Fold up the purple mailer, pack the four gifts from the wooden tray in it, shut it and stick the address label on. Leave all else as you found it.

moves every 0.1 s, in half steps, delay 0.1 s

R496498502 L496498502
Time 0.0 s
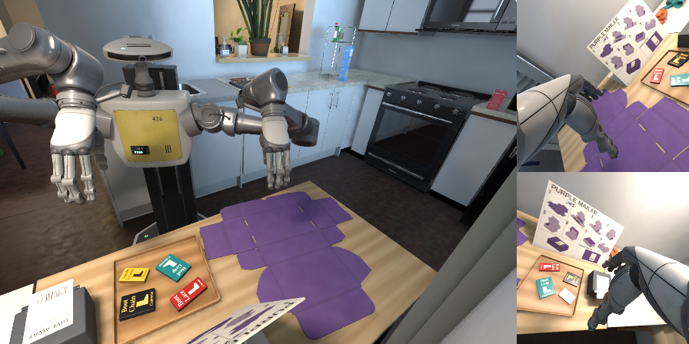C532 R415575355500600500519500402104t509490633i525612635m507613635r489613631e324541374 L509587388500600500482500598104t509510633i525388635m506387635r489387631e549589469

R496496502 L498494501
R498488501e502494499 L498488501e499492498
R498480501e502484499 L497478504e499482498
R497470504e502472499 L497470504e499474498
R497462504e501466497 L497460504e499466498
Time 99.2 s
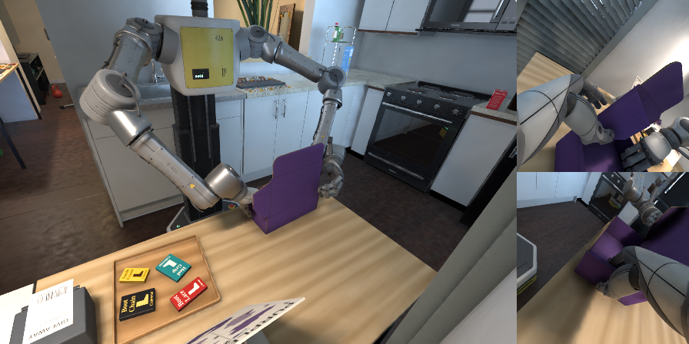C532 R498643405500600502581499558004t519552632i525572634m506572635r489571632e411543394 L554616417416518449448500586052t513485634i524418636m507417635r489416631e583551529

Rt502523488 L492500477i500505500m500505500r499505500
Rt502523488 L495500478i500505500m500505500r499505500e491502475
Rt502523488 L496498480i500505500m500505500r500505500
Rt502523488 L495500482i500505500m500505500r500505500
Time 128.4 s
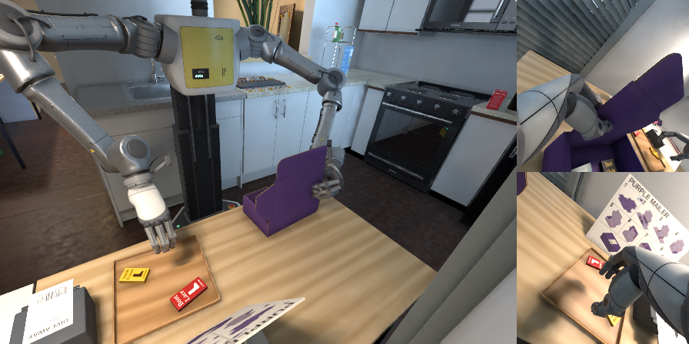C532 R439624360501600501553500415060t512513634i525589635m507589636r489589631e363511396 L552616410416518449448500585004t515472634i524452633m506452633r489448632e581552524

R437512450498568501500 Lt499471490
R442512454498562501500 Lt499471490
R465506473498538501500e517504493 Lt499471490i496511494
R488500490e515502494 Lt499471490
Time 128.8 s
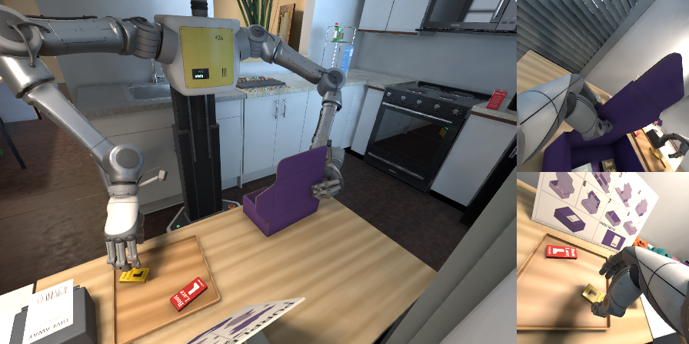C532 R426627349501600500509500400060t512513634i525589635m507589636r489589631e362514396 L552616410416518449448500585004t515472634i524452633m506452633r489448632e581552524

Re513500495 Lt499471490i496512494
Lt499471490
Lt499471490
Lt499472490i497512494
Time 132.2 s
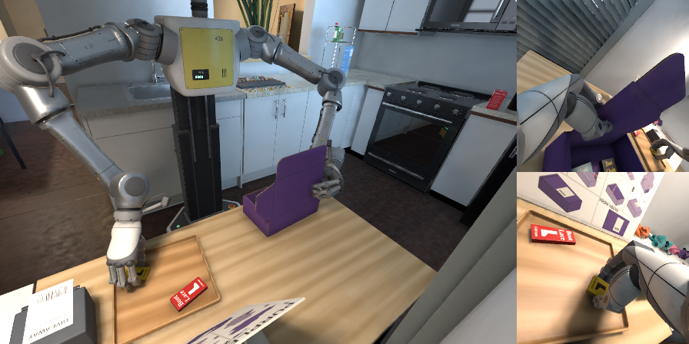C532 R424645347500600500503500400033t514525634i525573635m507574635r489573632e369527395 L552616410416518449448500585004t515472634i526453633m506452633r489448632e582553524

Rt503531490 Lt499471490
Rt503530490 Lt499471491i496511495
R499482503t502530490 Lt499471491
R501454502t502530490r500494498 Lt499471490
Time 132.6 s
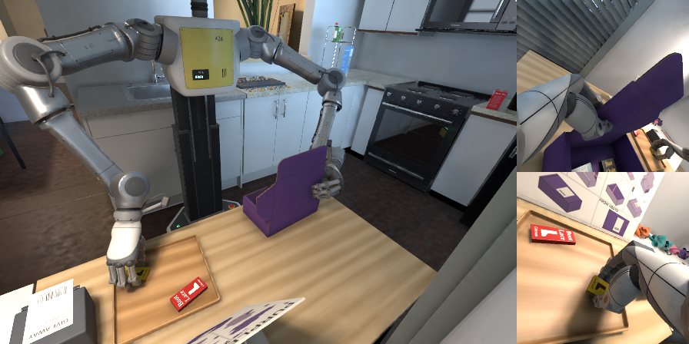C532 R424644347500600500503500400032t514525634i525574635m507574635r489574632e369527395 L552616410416518449448500585004t515472634i524452634m506452633r489448632e582553524

R516424512500494500500t502530490e495442498 Lt499472490
R538404529500484500500t502530490 Lt498471490
R562412548501478502500t502530490r500495499 Lt498471490
R581440563501474502500t502530490 Lt498472490
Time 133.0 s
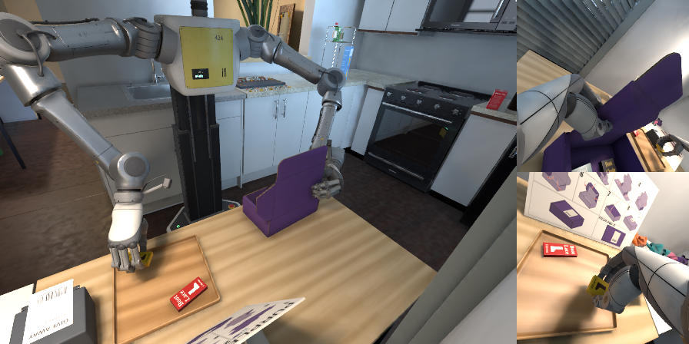C532 R429629351501600499510499400032t514525634i525574635m507574635r489573631e366517395 L551616410416518449448500585004t515471634i523452634m506452633r489448632e581552524

R598468573501474502500t502530490e551486484 Lt498472490
R605484578500474500500t502530490e563502482 Lt498472490
R605490578500474500500t502530490r500494498e572504482 Lt498472491
R604492580502474499500t502530490e573508484 Lt498472491
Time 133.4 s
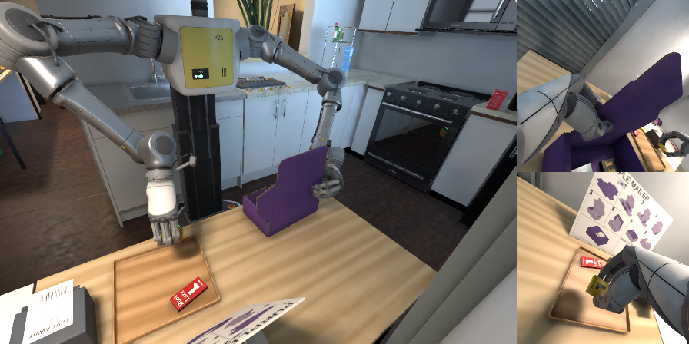C532 R449623365500600499528499404032t514525634i525574635m507574635r489574632e373513393 L552616410416518449448500585004t515472634i523452634m506452633r489448632e581552524

R607488581502474499500t502530490e578508485 Lt498472491i498511495
R605490582500474500500t502530490r500495499e585512489 Lt498471491
R605490582500474500500t502530490e588514491 Lt498471491
R606490580500474500500t502530490m499491497e593512496 Lt498471490i499510495
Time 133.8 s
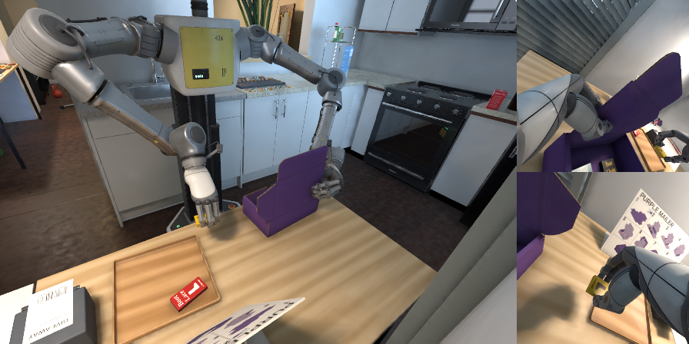C532 R471621381500600499545500411032t514525634i525574635m507574635r489574632e389515390 L552616410416518449448500585004t515472634i521452633m506452633r489448632e581552524

R605492578502478499500t502530490e600508501 Lt498471490
R607494577502482499500t502530490r500494498e606512507 Lt497471490
R608492574t502530490e610512514 Lt498470490
R608496571500496500500t502530490e616520522 Lt498469490
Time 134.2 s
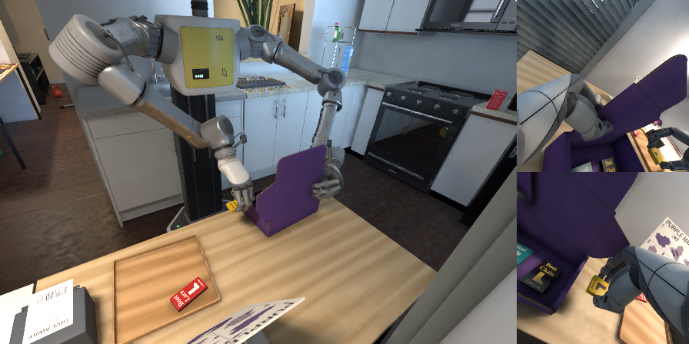C532 R493620397500600500557500418032t514525634i525574635m506574635r489573631e408517390 L552616410416518449448500585003t515473634i525454633m506453632r489448632e581552524

R604500567t502530490r500495499e613522528 Lt498469490
R597510564t501530490e605530535 Lt498469490
R571528548499500498500t501530490e578540531 Lt498469490
R538554529t501530490e550556526 Lt498469490
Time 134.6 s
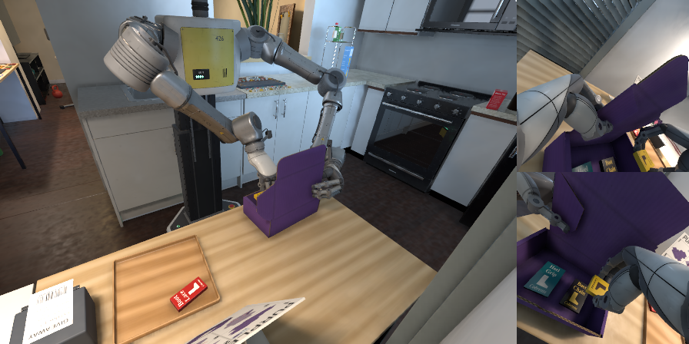C532 R514621410499600500558501418032t514525634i525574635m506574635r489573632e431521396 L552616411416518449448500585003t515473634i525454633m506453632r489448632e581552524

R511576512t501530490e524570519 Lt498469490
R501576502t501530490e511568517 Lt498469490
R496568500t501530490e505558513 Lt499469490
R495550498t501530490e504546512 Lt499469490
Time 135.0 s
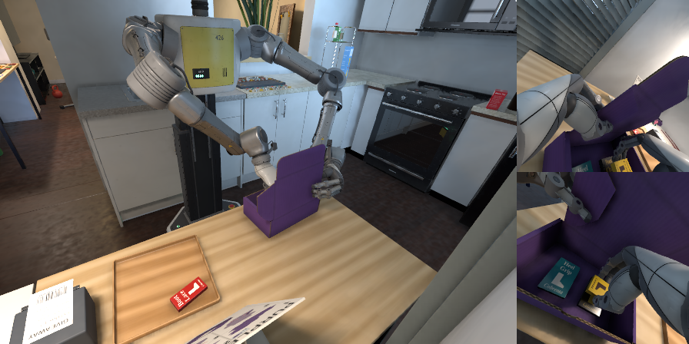C532 R517636413499600500558501418032t514525634i524574635m506574635r489573632e438532400 L552616410416518449448500585003t515473634i525454633m506453632r489448632e581552524

R496528500t501530490r500494498 Lt499469490
Rt501530490 Lt499469490
R496502500t501530490 Lt499469490
Rt501530490r500495499 Lt499469489m498512492
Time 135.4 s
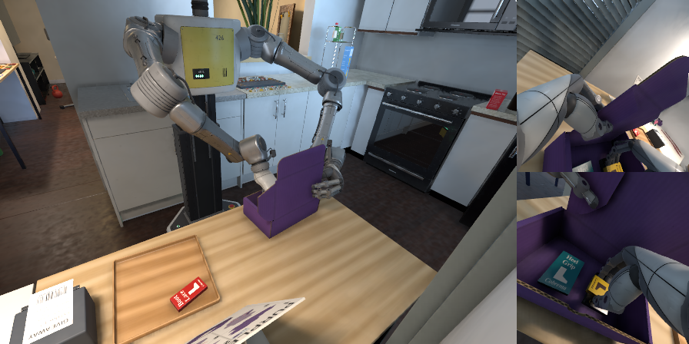C532 R517641413500600500558500418032t514525634i524574635m506574635r489573631e438538401 L552616411416518449448500585003t515473634i525454633m506453632r489448632e581552524

Rt500528491i499484495m500492497 Lt499469489
Rt500514497i500492498m500496499r500498499 Lt499469490
Rt500501500i499500500m500500501r500500499 Lt499469490
Rt500499500i500501500m500501500r500501500 Lt499469490
Ri500501500m500501500 Lt499469489
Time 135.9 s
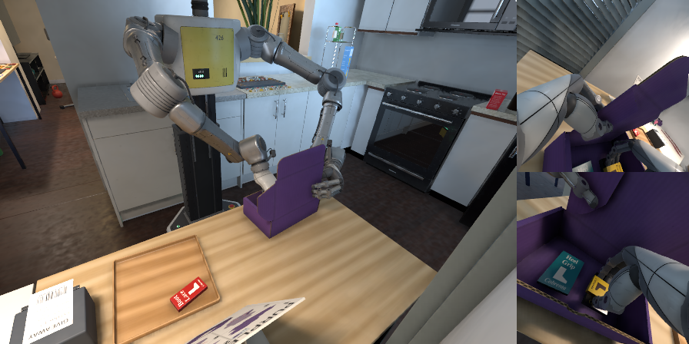C532 R517641413500600500558500418035t514523634i524574635m506574635r488574631e438538401 L552616411416518449448500585003t515473634i525454633m506453632r489448632e581552524

Ri500501500m500502500r500501500 Lt499469489
Rt500500499i500502500m500502500r500502500 Lt499469489m498511492
Rt499496500i500506500m500507500r500506500 Lt499469489
Rt499493500i500512500m500511500r500510500 Lt499469490
Rt499493500i500514500m500513500r500509500 Lt500469490
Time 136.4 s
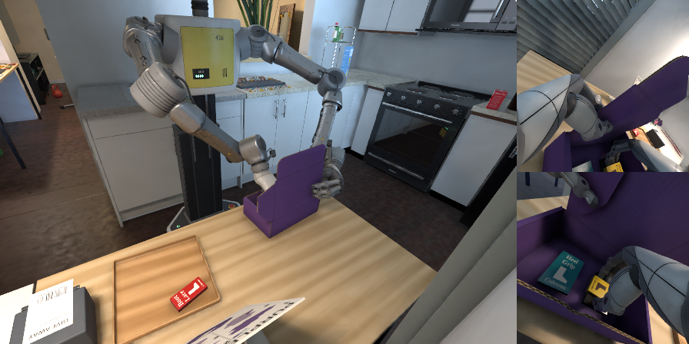C532 R517641413500600500558500418042t514520634i525578635m506579635r488579631e438538401 L552616411416518449448500585003t515473634i525454633m506453632r489448632e581552524

Rt499497500i500512500m500510500r500506500 Lt500469490
Rm501507500 Lt500469490
Ri500499500 Lt500469490i495508496
Ri500495500m501502500 Lt500469490
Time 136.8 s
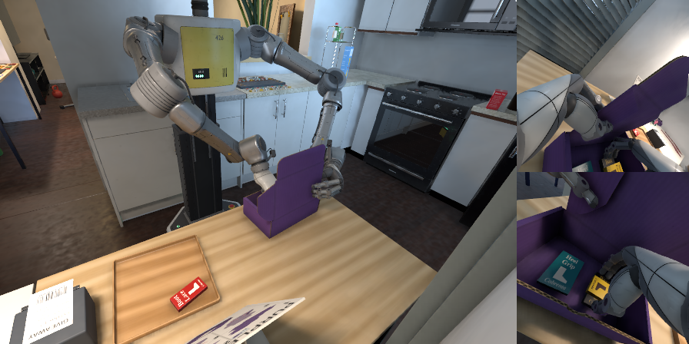C532 R517641412500600500558500418059t513516634i525591635m507591635r488586631e438538401 L552616411416518449448500585003t515473634i525454632m506453632r489448632e581552524

Rm500496500 Lt500469490
R498484501m499495500 Lt500469490
R498464501m499495500 Lt500469490
R496434500e498450488 Lt500469490
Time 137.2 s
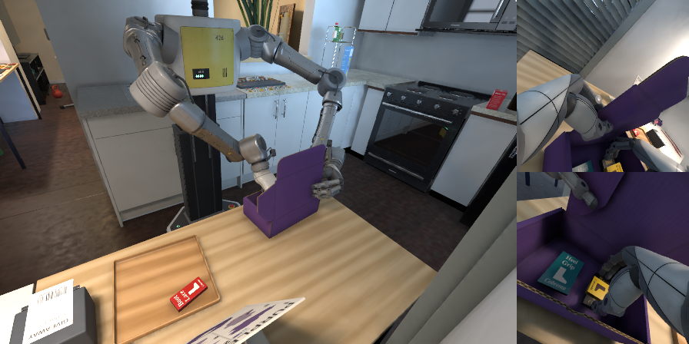C532 R517640412500600500558500418055t513516634i525586635m506588635r488586631e438538401 L552616411416518449448500585003t515473634i525454633m506453632r489448632e581552524

R491412500e493428483 Lt500469490m498511493
R470412486e472426477 Lt500469489i495509495
R440432468e441440470 Lt500469489
R413460451e417456467 Lt500469489
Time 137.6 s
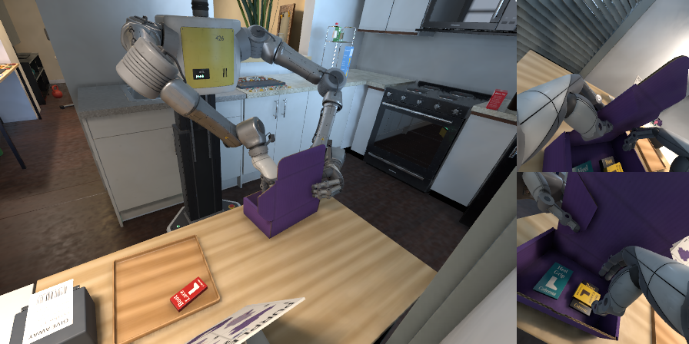C532 R514624411500600500558499418054t513516634i525586635m506586635r488586631e435525398 L552616411416518449448500585004t515472634i525453633m506452633r489448632e581552524

R402482439e407472470 Lt500470490i496510495
R398494436e401480476 Lt500470490
R398498436e399484481 Lt500470490
R411498427500496500500e403484488 Lt500470490
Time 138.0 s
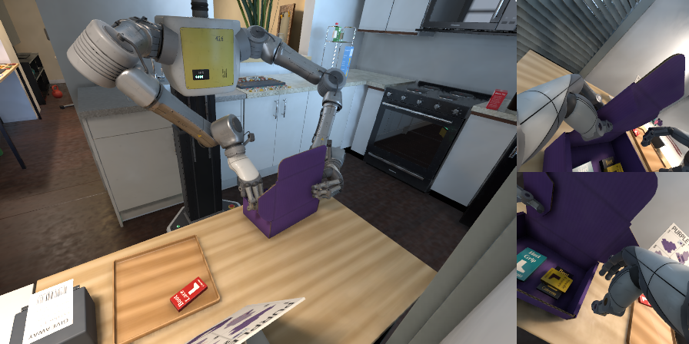C532 R495620398500600500558500418054t513516634i525586635m506586635r488586631e416518391 L552616410416518449448500585004t515472634i525453633m507452633r489448632e582553524

R425508411500492500500e415490493 Lt500470490i495511494
R437510400500490500500e427490496 Lt500470490
R442512395500490500500e439496501 Lt500470490
R442510395500488500500e445500502 Lt500470490i496510495
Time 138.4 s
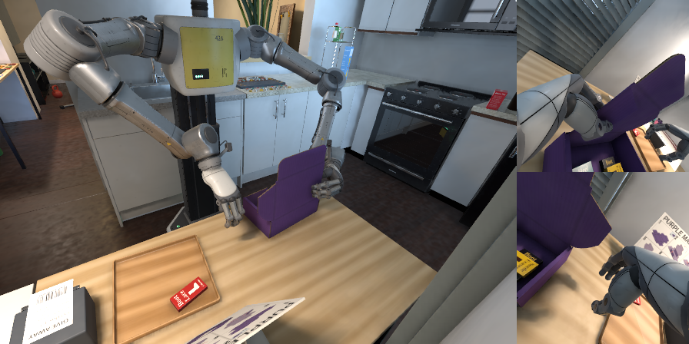C532 R480622380500600500562500422054t513516634i525586635m506586635r488586631e397515390 L552616411416518449448500585004t515472634i524453633m507452633r489448632e581553524

R442510395500488500500e452504503 Lt500470490
R441510398500488500500e461508503 Lt500470490
R444510399499488498500e470516503 Lt500470490i496511494
R443508397499488498500 Lt500470490
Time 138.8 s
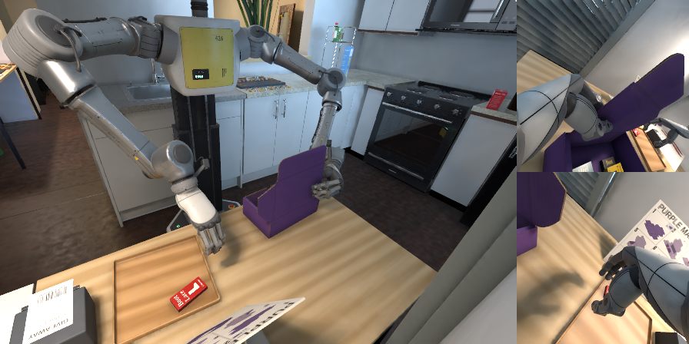C532 R469625359500600500569500428054t513516634i525586635m506586635r488586631e387515390 L552616410416518449448500585004t515472634i525453633m507452633r489448632e581553524

R441512398499490498500 Lt500470490i496510495
R456508422499492498500 Lt500470490i499509496
R478502464 Lt500470490i497510495
Lt500470490i494512494
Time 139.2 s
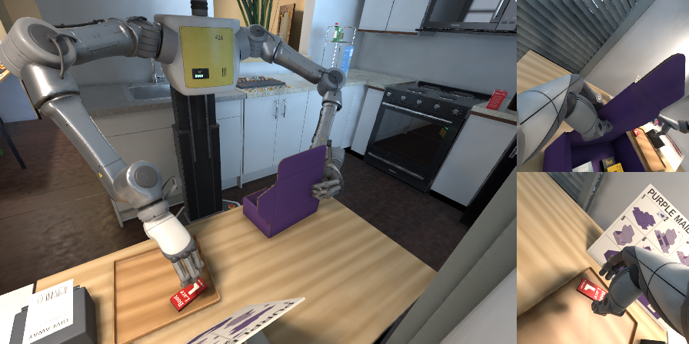C532 R459627340500600500574500433054t513516634i525586635m506586635r488586631e382519391 L552616410416518449448500585003t515472634i526453633m507452633r489448632e581552524

R500496504 Lt500470490
Lt500470490
Lt500470490i497510495
Rt500499500i500501500m500501500r500501500 Lt500470490
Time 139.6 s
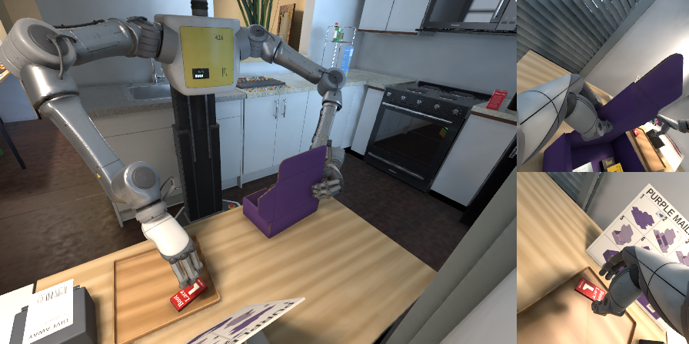C532 R459627340500600500574500433054t513516634i525586635m506586635r488586631e381519391 L552616410416518449448500585004t515472634i523453633m507452633r489448632e581552524

R501502502500516500500t499496500i500504500m500505500r500505500 Lt500470490
R500504500500540500500t499492500i500507500m500508500r500508500 Lt500470490i495511494
R501506497500558500500t498490500i500510500m500510500r500510500e542494494 Lt500470490
R501508497498564501500t498489500i500511500m500511500r500511500 Lt500470490
